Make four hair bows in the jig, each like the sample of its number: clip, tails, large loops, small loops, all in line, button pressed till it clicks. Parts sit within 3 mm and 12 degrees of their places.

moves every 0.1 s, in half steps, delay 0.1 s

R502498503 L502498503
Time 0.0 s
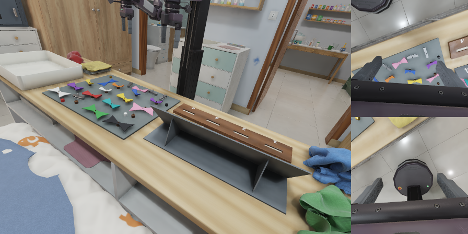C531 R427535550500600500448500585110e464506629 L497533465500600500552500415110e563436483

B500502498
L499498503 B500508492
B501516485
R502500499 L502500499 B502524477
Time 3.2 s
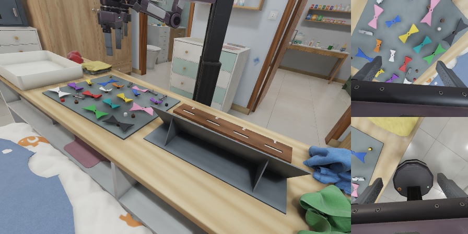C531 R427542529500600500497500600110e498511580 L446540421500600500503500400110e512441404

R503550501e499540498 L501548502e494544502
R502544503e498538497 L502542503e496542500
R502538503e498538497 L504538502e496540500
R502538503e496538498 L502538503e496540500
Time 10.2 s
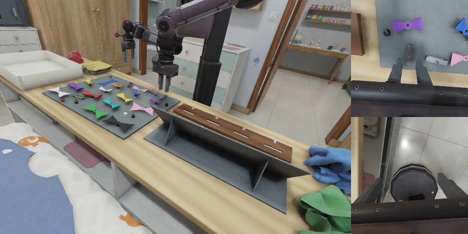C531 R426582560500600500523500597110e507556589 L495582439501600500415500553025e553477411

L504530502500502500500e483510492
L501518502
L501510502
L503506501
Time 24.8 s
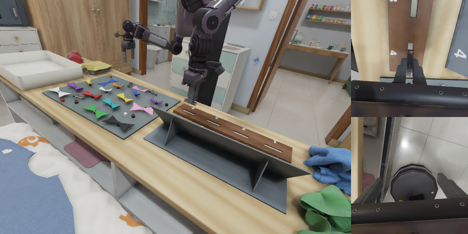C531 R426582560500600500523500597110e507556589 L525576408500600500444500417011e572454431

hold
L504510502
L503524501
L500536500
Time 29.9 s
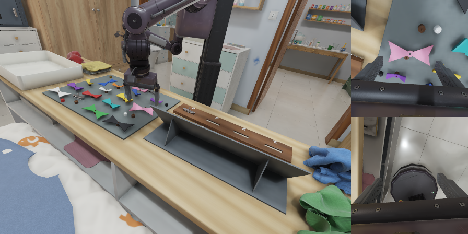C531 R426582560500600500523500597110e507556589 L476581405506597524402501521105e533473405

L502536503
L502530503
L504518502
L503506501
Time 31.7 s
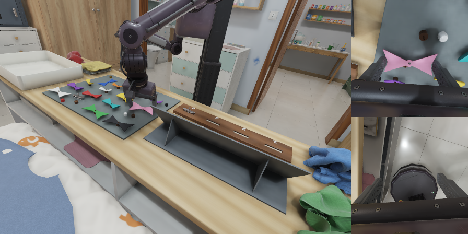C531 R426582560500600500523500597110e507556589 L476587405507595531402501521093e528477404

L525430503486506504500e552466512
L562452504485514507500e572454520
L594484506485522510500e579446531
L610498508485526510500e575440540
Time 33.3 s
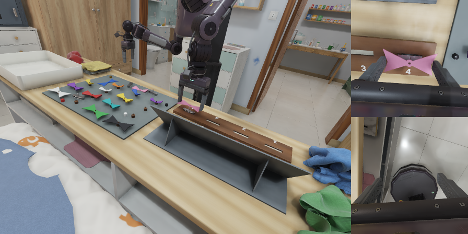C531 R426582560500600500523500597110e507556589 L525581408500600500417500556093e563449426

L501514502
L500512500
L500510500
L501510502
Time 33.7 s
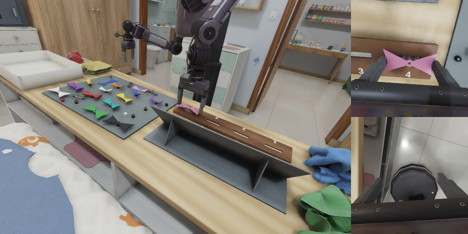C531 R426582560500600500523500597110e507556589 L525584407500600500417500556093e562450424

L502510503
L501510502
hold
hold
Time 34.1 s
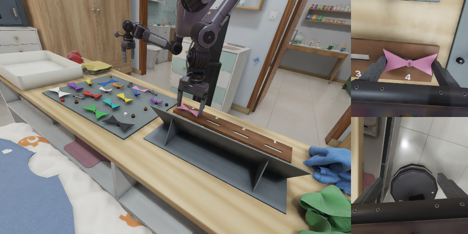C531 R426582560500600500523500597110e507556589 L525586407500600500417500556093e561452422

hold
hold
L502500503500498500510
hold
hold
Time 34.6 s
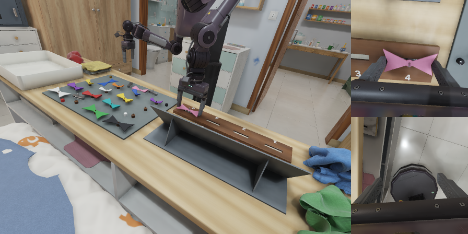C531 R426582560500600500523500597110e507556589 L525586407500600500417500555093e561452422

hold
hold
hold
L501488502
L501472502
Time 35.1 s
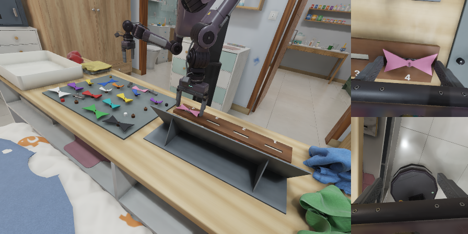C531 R426582560500600500523500597110e507556589 L525586408500600500417500555103e561452422

L494460502500496500500e515484519
L475454502500486500500
L458462501498476501500
L443482500500468500500
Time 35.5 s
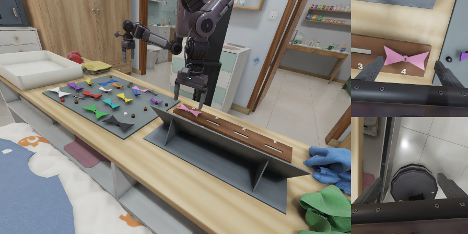C531 R426582560500600500523500597110e507556589 L522579407500600500414500551103e564449426

L435496501500464500491
L432500501500464500500
L435498501500462500500
L436498503500462500500e474542467
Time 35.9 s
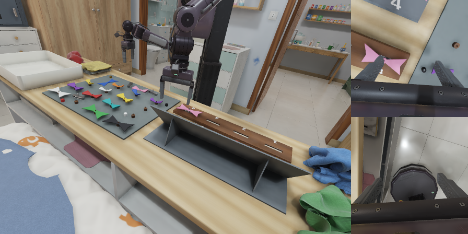C531 R426582560500600500523500597110e507556589 L507577407500600500403500524095e559454420

L436498503500464500491e470540467
L435498501500464500500e461534468
L435500501500462500491e457534470
L433500502498462501500e454536472
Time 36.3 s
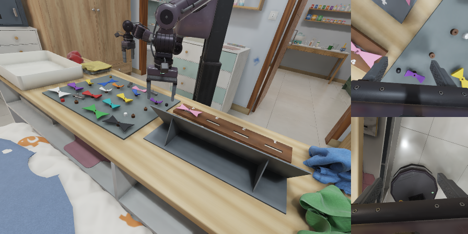C531 R426582560500600500523500597110e507556589 L492576407500600500400500495078e552462413

L435498501498464501491e453534475
L437498502500464500500e454536477
L436498503500462500491
L435498501500462500500
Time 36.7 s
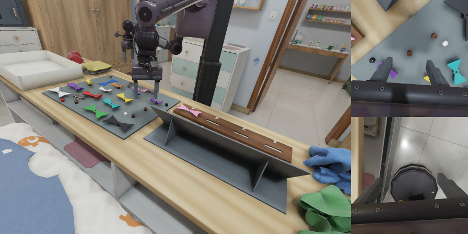C531 R426582560500600500523500597110e507556589 L477577407500600500406500467060e543469408

L435498501500464500491
L436498503500464500500
L436498503498462501491
L435498501498462501500
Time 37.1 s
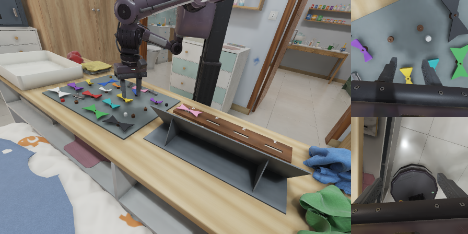C531 R426582560500600500523500597110e507555589 L462577407500600500419500442042e531476404

L435498501500468500491
L433498502500474500500
L443498503500482500494
L459498502
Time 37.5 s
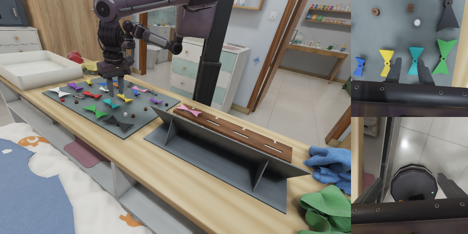C531 R426582560500600500523500597110e507555589 L447577407500600500434500425025e518483404

L478498502
hold
L501496502
hold
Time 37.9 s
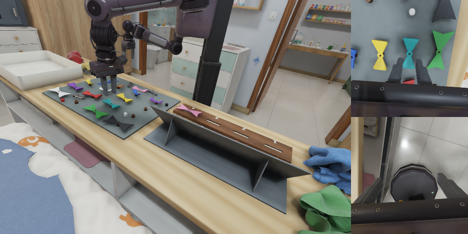C531 R426582560500600500523500597110e507555589 L443577407500600500436500424025e513485404

hold
L503516501
L503534501
L504546502
L504548502
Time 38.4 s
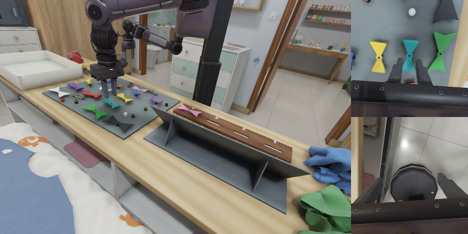C531 R426582560500600500523500597110e507555589 L443580407500600500435500424025e512486404

L503534501
L503520501
hold
L502500503
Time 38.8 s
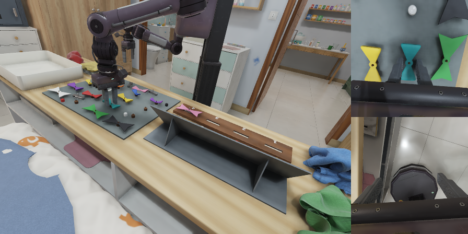C531 R426582560500600500523500597110e507555589 L443589407500600500435500424025e510488405

L502498503498500501491
hold
hold
hold
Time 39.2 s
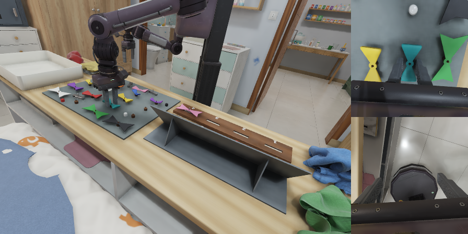C531 R426582560500600500523500597110e507555589 L443589407500600500435500424025e510488405

hold
L501498502500500500493
hold
hold
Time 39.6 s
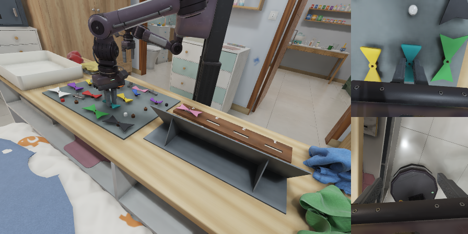C531 R426582560500600500523500597110e507555589 L443589407500600500435500424014e510488405

hold
L501498502500500500494
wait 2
L503486501
L504470502
L511446502
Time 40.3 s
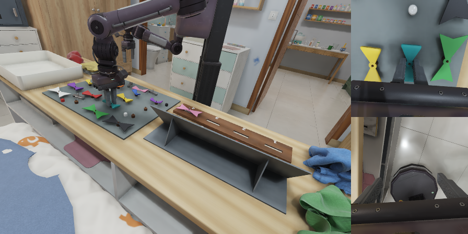C531 R426582560500600500523500597110e507555589 L443588407500600500435500424014e510488405

L523430502
L558450501500498500500
L591482501500496500500
L607496501500496500500e587460502
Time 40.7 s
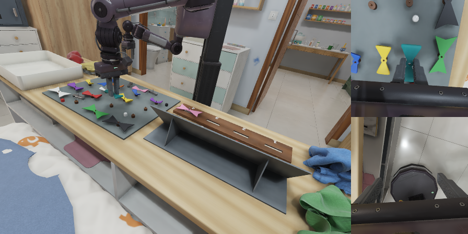C531 R426582560500600500523500597110e507555589 L447577407499600500435499424014e519483404

L608498502502496499500e585460510
L605498504502496499500
L605498502500494500500
L605498502
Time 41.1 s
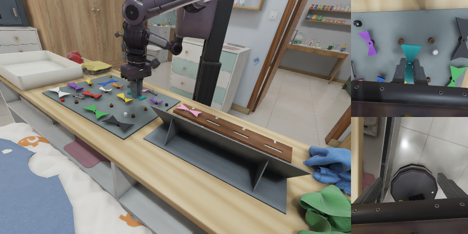C531 R426582560500600500523500597110e507556589 L473577407500600500438500421014e538473406

L607498501500496500500e575458535
L607498501500496500500e573462541
L605500502500494500500
L608506502502494499500
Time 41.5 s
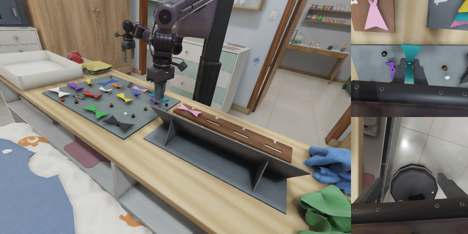C531 R426582560500600500523500597110e507556589 L495576407500600499441499419014e555462414

L603510501
L591512501500498500500e540476541
L577514501e533486533
L556510502500498500500
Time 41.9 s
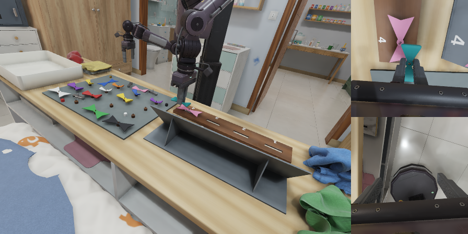C531 R426582560500600500523500597110e507556589 L515578407500600500443500418014e566455424

L534502502
L517500501
hold
hold
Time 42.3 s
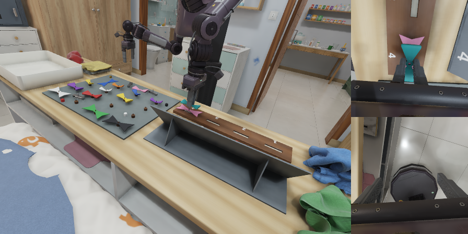C531 R426582560500600500523500597110e507556589 L526580408500600500444500417014e569453428

hold
L501504502
L501510502
L501512502
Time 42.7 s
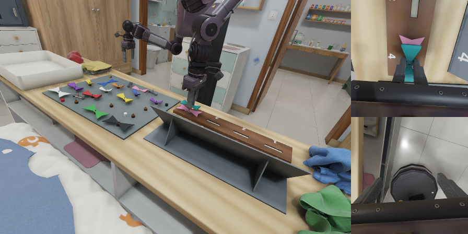C531 R426582560500600500523500597110e507556589 L526581408500600500444500417014e569453428

L501510502
L501510502
L501510502
L503510501
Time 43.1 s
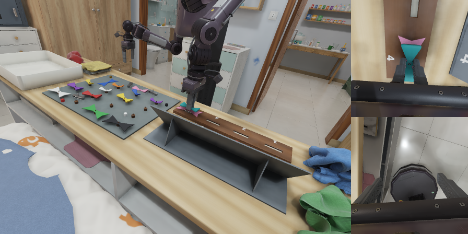C531 R426582560500600500523500597110e507556589 L526584407500600500444500417014e568455426

L503508501
hold
hold
hold
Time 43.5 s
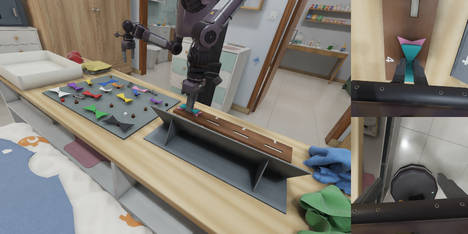C531 R426582560500600500523500597110e507556589 L526585407500600500444500417014e567456425

L501498502498500501511
hold
hold
hold
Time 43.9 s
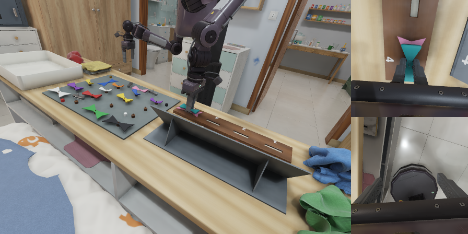C531 R426582560500600500523500597110e507556589 L526585407500600500444500417019e567456425

hold
hold
L504490502
L504476502
L488464503
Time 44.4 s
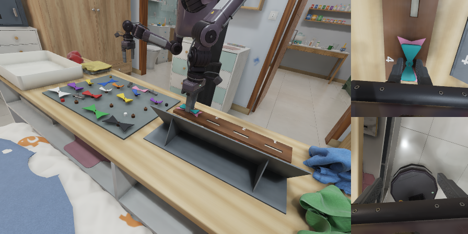C531 R426582560500600500523500597110e507556589 L526585407500600500444500417025e568455426

L459458502500502500500
L431466506500504500500e482510479
L409484513500506500500e463528457
L400496518500508500500e450538447
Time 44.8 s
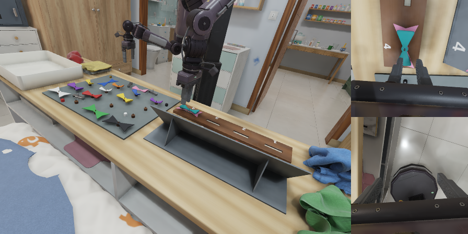C531 R426582560500600500523500597110e507556589 L517577408500600500443500418025e566454425

L400500526500508500500e440542446
L401498535500506500500e439544449
L405498544500506500500
L407498547500506500500
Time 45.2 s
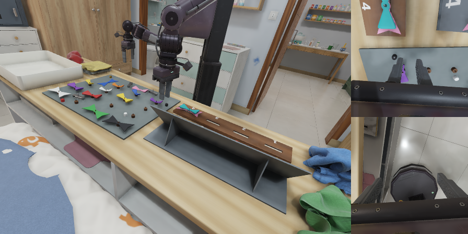C531 R426582560500600500523500597110e507556589 L495577413500600500439500421025e554462414

L408498549500506500500
L408498549500506500500
L408498549500508500500
L407498547500508500500
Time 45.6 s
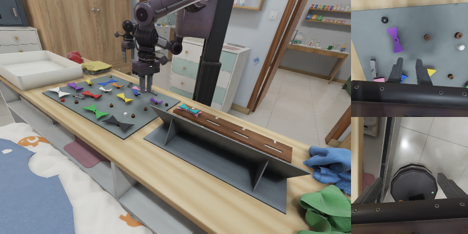C531 R426582560500600500523500597110e507555589 L477577422500600500436500423025e537473406

L407498547498506501500
L407498547498506501500
L409498546500506500500
L408498545500506500500
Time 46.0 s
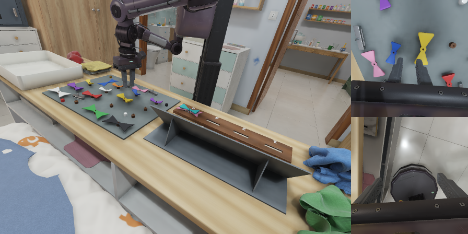C531 R426582560500600500523500597110e507556589 L453577433500600500431500427025e516485404

L406498546500508500500e401534527
L406500546500508500500e403518533
L405498544499506503500e403500541
L406498543498506501500e404486547
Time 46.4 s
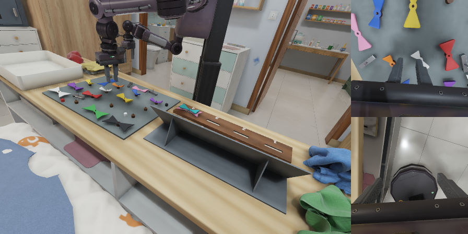C531 R426582560500600500523500597110e507556589 L432577443501600500427501431025e494492410

L405498541498506501500e401472556
L410496538500506500500e414470559
L422494533e427472561
L442498528e448480552
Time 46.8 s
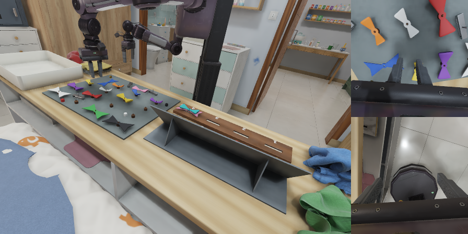C531 R426582560500600500523500597110e507556589 L411577451501600500424501435025e474487421

L461498517499500503500e466490536
L482498509e482492521
hold
L501498502
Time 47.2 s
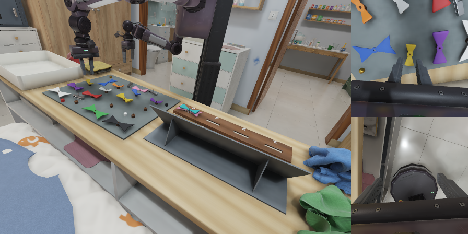C531 R426582560500600500523500597110e507556590 L401577455500600500424500435025e465483429

hold
hold
L502508503
L503520501
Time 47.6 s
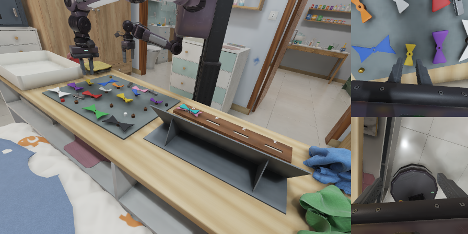C531 R426582560500600500523500597110e507555590 L401577455500600500424500435025e465483429

L503534501
L503542501
L501538502
L503528501
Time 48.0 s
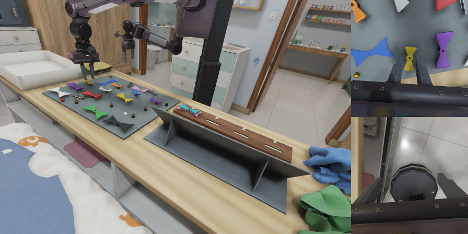C531 R426582560500600500523500597110e507555590 L401584455500600500424500435025e464487430

L504518502
L503510501
L501504502
hold
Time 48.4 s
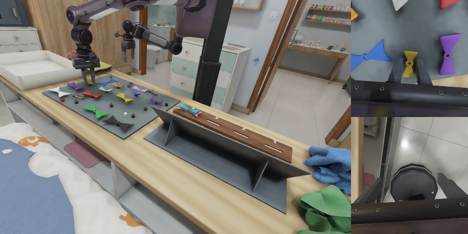C531 R426582560500600500523500597110e507555590 L401589455500600500424500435025e464489431

hold
L503498501500500500492
hold
L501498502500500500492
hold
